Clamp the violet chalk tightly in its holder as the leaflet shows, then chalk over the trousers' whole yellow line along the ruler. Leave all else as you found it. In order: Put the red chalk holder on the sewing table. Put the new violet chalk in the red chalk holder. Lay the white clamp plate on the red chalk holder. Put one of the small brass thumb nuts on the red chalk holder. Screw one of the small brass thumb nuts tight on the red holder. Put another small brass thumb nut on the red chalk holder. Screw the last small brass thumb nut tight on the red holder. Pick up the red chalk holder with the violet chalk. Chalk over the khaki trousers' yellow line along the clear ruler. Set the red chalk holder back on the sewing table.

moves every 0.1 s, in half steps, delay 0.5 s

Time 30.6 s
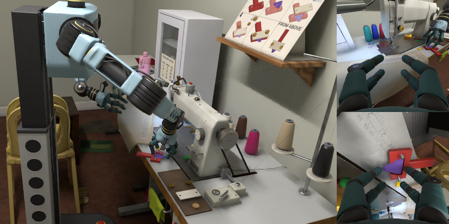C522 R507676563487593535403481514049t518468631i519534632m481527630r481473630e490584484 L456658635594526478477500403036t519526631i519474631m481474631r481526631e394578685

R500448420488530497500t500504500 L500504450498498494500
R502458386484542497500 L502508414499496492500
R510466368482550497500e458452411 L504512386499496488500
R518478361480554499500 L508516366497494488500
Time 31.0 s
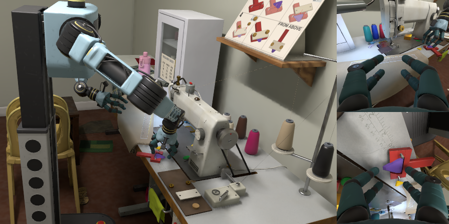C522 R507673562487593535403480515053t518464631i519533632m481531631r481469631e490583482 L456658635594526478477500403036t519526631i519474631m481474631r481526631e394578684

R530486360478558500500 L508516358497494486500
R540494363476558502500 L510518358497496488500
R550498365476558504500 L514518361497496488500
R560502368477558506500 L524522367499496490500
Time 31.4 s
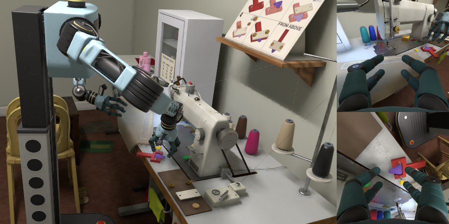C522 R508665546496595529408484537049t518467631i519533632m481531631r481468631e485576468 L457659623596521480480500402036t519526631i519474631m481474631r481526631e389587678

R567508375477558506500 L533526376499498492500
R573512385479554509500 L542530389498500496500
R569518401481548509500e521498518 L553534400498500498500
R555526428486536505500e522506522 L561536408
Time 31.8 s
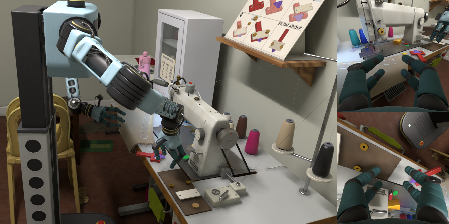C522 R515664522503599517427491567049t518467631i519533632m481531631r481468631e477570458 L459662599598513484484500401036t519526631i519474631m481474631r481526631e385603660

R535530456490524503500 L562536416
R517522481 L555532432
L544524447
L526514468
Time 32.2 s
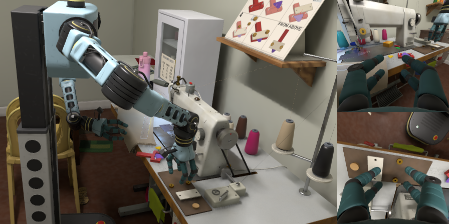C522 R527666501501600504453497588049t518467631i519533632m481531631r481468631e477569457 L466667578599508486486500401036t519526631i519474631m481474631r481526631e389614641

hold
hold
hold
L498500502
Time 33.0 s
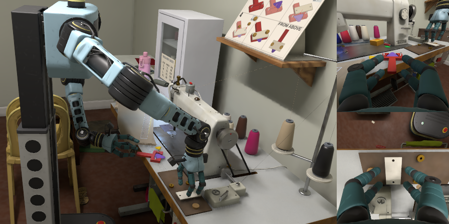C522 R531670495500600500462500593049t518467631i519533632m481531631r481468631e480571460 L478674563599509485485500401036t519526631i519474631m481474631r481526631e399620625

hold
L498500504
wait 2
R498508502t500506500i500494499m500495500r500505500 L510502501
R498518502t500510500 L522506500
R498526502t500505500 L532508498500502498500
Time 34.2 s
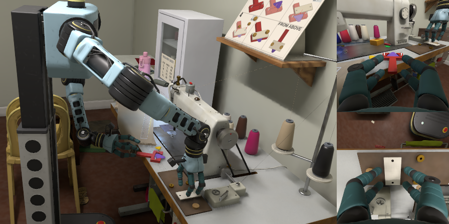C522 R531672495500600500462500593038t518474631i519528631m481528631r481472631e480572461 L480675564599509485485500401036t519526631i519474631m481474631r481526631e401621624

Rt500512496i500483494m500483494r500517494
Rt500509498i500486496m500486496r500514496
Rt500497501i500503501m500504501r500497501 Lt500520500i500486500m500507501r500493501
Rt500496502i500504502r500497502 Lt500525501i500485501m500513498r500487498
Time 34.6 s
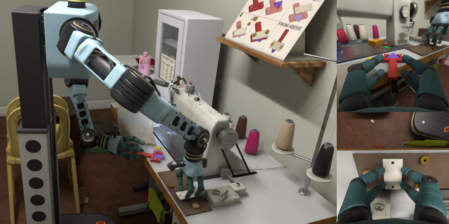C522 R531675495500600500462500593031t518477631i519524631m481524631r481475631e480574462 L484676563598508484484500401036t519526631i519474631m481474631r481526631e403621623

Rm500505502 Lt500523500i500485500m500513497r500487497
Ri500503501m500503501 Lt500516500i500486500m500514496r500486496
Rt501497500i500501500m500501500 Lt500512499i500488499m500514495r500486495
R498500500m500499500 Lt500511499i500490500m500514495r500486495
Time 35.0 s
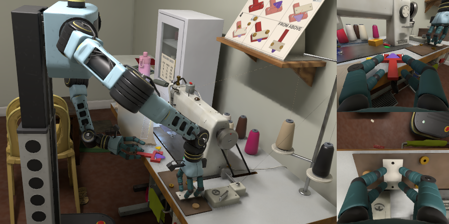C522 R531675495500600500462500593023t518480630i519520630m481519630r481480630e480574462 L484676563598508484484500401037t519526631i519473631m481474631r481526631e403621623

Rr500500499 Lt500511499i500492500
Rt500501500i500499500 Lt500510498i500494500
Lt500508498i500494500
Li500494500
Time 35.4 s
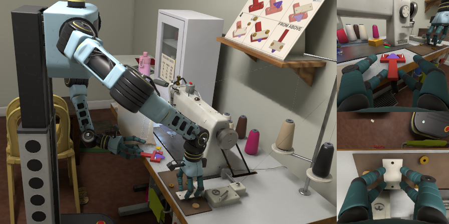C522 R531675495500600500462500593029t518477632i519523631m481523631r481477631e480574462 L484676563598508484484500401082t519554632i519456632m481482631r481518631e403621623

Rt499501500r500500501
Rt499501500
Rt499502500
Rm500499499
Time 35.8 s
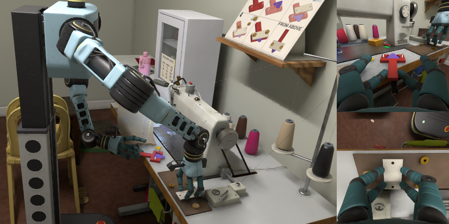C522 R531675495500600500462500593031t519476631i519523631m481523631r481477631e480574462 L484676563598508484484500401105t519567630i519446632m481482631r481518631e403621623

Rt500506500i500494500m500494500r500505500
Rr500506500
Rt501506500m500495500
Rt501501500i500499500m500499500r500503500
Rt500505498i500493498m500493498r500507498
Rt500509496i500486495m500486495r500513495
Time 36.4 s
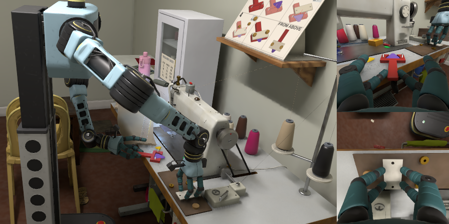C522 R531675495500600500462500593028t518478631i519523631m481522631r481477631e480574462 L484676563598508484484500401112t519570629i519441632m481482631r481518631e403621623

R496498504t500512495i500481493m500482493r500518493
R493480508500496500500
R487458519500490500500i500482493
R468448554500474500500
R447450590500458500500
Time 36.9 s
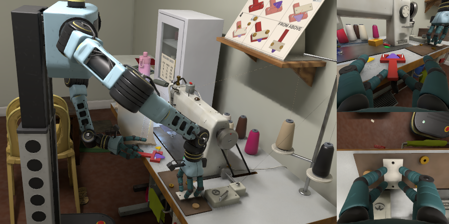C522 R531675495500600500462500593023t518481632i519520632m481520632r481481632e480573461 L484676563598508484484500401112t519570629i519441632m481482631r481518631e403621623

R431460621500444500500
R426472637500436500500e532496532
R427482645500432502500
R429492647500432502500
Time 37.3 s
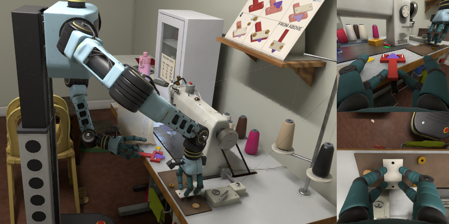C522 R530671497500600500459500591022t518481631i519520632m481520632r481481632e479571460 L484676563598508484484500401112t519570629i519441632m481482631r481518631e403621623

R433498650502432502500
R435504650502432502500
R441510646502434500500
R448518635502440500500
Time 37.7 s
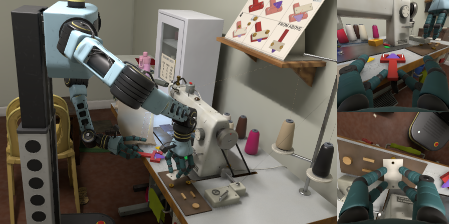C522 R519665517501600500431500573022t518481631i519520632m481520632r481481632e484570464 L484676563598508484484500401112t519570629i519441632m481482631r481518631e403621623

R463528602502456500500e522526590
R477536563502472500500
R490528529
hold
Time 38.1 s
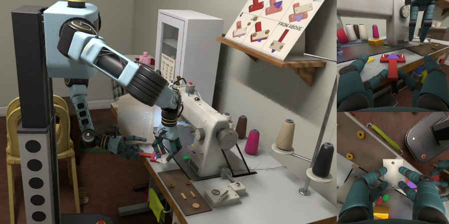C522 R508665543499600500408499539022t518481631i519520632m481520632r481481632e492575480 L484676563598508484484500401112t519570629i519441632m481482631r481518631e403621623

hold
hold
hold
hold
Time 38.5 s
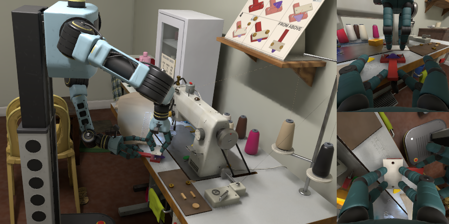C522 R502670560499600500401499515022t518481631i519520632m481520632r481481632e495579493 L484676563598508484484500401112t519570629i519441632m481482631r481518631e403621623

R498500500
R498504498498502498500
R498510498
R498516500
R498520500
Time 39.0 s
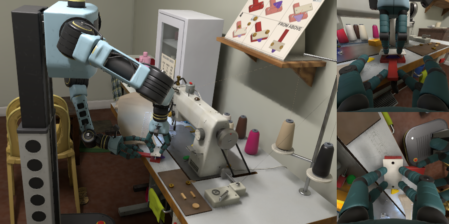C522 R502671560499600501401499514022t518481631i519520632m481520632r481481632e495580493 L484676563598508484484500401112t519570629i519441632m481482631r481518631e403621623

R498520502
R498514500
hold
hold
hold
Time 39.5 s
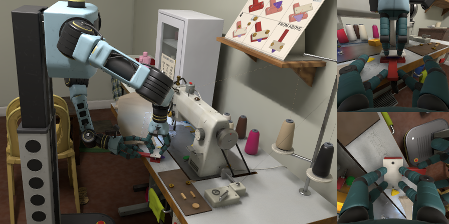C522 R502673560500600500401500515022t518481631i519520632m481520632r481481632e495581494 L484676563598508484484500401112t519570629i519441632m481482631r481518631e403621623

hold
hold
R498500500
hold
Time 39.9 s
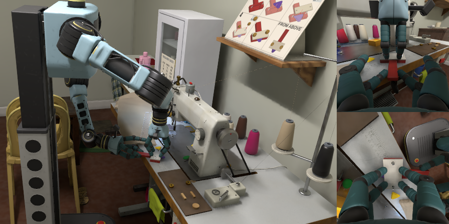C522 R502675560500600500401500515022t518481631i519520632m481520632r481481632e494582494 L484676563598508484484500401112t519570629i519441632m481482631r481518631e403621623

hold
Rt500511497i500484494m500483494r500516494
Rt500505498i500491497m500491497r500508497
Rt500499500i500500499m500500499r500499499
Rt500496500i500503500m500503500r500496500
Rt500496500i500504500m500504500r500496500
R498500500t500496500i500504500m500504500
Ri500502500
Rt500499500
R498488500t500501500
R500468498t500501500
R506450474502492500500
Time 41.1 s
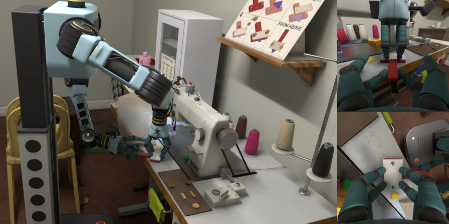C522 R502675560500600500401500515029t518477631i519522631m481522631r481477631e494582494 L484676563598508484484500401112t519570629i519441632m481482631r481518631e403621623

R517444437504480500500
R525450402506468498500
R531466376508462501500
R534482364508458501500e458452391
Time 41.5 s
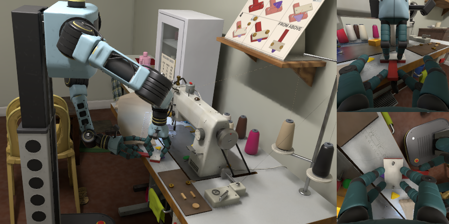C522 R502674560500600500401500515030t518476631i519523631m481523631r481477631e494582494 L484676563598508484484500401112t519570629i519441632m481482631r481518631e403621623

R536494358508456501500e449456398
R536502362508456501500
R534514368506458502500
R528524392504464502500
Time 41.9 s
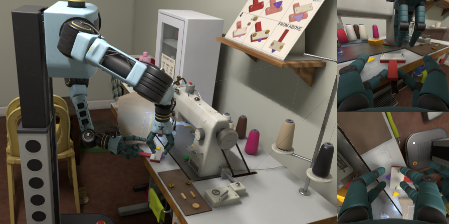C522 R506665546500600504400500499029t518477631i519523631m481524631r481477631e492573478 L484676563598508484484500401112t519570629i519441632m481482631r481518631e403621623

R519534427504474500500
R509530461502486500500
R503518484
R500506496
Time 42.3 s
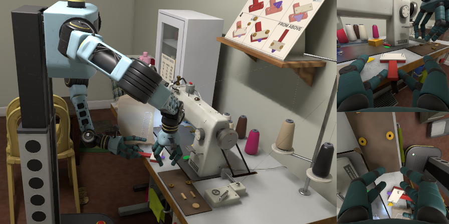C522 R512665521498600509404500473029t518477631i519523631m481524631r481477631e483567462 L484676563598508484484500401112t519570629i519441632m481482631r481518631e403621623

hold
hold
hold
hold
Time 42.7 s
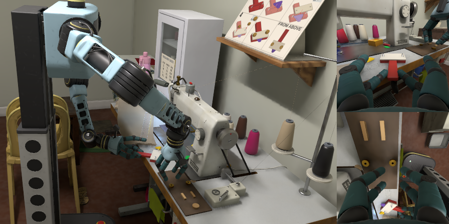C522 R515670512496599510407500463029t518477631i519523631m481524631r481477631e480568459 L484676563598508484484500401112t519570629i519441632m481482631r481518631e403621623

hold
R498498504
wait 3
R498514502t500501500i500499500m500499500r500501500
R498528502t500505499i500492498m500492498r500508498
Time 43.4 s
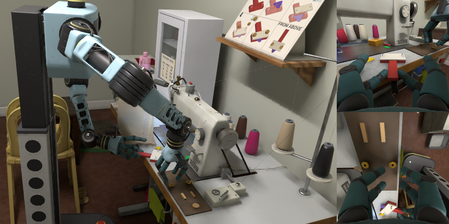C522 R515671511496599510407500463029t518477631i519523631m481524631r481477631e480568459 L484676563598508484484500401112t519570629i519441632m481482631r481518631e403621623

R498536502t500503500i500497500m500497500r500503500
R500534502500498498500t500507498i500490497m500490497r500510497
R498522502t500500501i500501501m500501501r500499501
hold
Rt500497501r500496501
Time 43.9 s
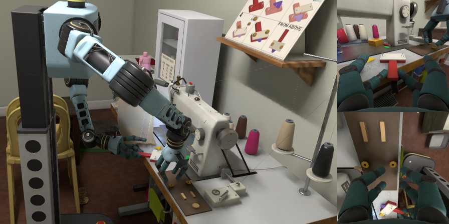C522 R515671512496599510407500463029t518477631i519523631m481523631r481477631e480568460 L484676563598508484484500401112t519570629i519441632m481482631r481518631e403621623

hold
Rt500497500
Ri500501500
Rt500503501i500495500m500495500r500505500
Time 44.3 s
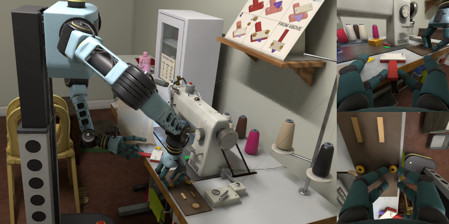C522 R515677512496599510408500462017t518483630i519517630m481517630r481483630e481572462 L484676563598508484484500401112t519570629i519441632m481482631r481518631e403621623

Rt500503501
Rt500503501
Rt500503499i500495498m500495498r500504499
Rt500507497i500489495m500489495r500510496
Rt500511496i500483493m500484493r500515494
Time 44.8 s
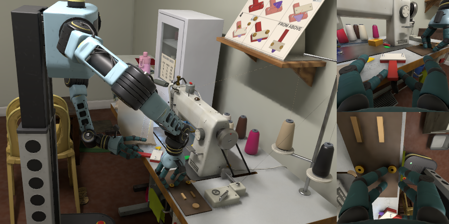C522 R515677512496599510408500462021t518482630i519519631m481520631r481480631e481572462 L484676563598508484484500401112t519570629i519441632m481482631r481518631e403621623

R496492504t500509496i500486494m500488495r500511495
R495472510t500509497r500507497
R490454531500494500500t500505498i500491497m500499500r500501500
R481442567500484500500t500502500i500496499m500504502r500496502e517478511
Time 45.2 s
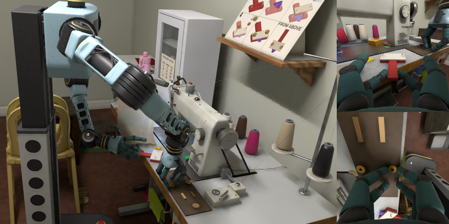C522 R515677512497599510408501462015t518484631i519515631m481514631r481485631e482571462 L484676563598508484484500401112t519570629i519441632m481482631r481518631e403621623

R471446598500476500500t500501500i500497499m500505502r500495502e534482533
R465454622500470500500
R460468631500468502500
R458480635500466502500
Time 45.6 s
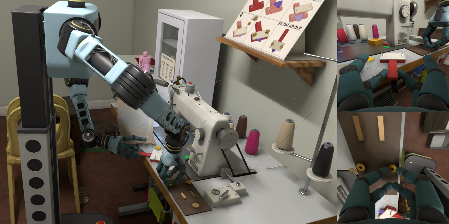C522 R515675513496599510408500462011t518486630i519514630m481506627r481493628e481571461 L484676563598508484484500401112t519570629i519441632m481482631r481518631e403621623

R458488639500466500500
R458496639500466500500
R458504637500466500500t500503499i500495499m500499500r500501500
R460510631502468500500t500504499e525526618
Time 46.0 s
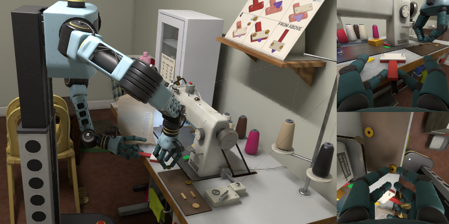C522 R509666532495599509415500447013t518484631i519514631m481510629r481489629e488568469 L484676563598508484484500401112t519570629i519441632m481482631r481518631e403621623

R466520608502474500500t500505499i500493498m500497500r500503499
R477528574502482500500t500505498i500492497m500497499r500503499
R487528539t500505498i500491497m500497499r500503499
R493518516i500492497
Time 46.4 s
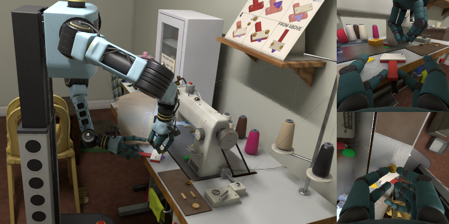C522 R503665553493599507426500432013t518484631i519514631m481510629r481488630e494571482 L484676563598508484484500401112t519570629i519441632m481482631r481518631e403621623

R496508504500498498500t500503499i500494498m500501500r500499500
Rm500502501r500498501
hold
R500498500
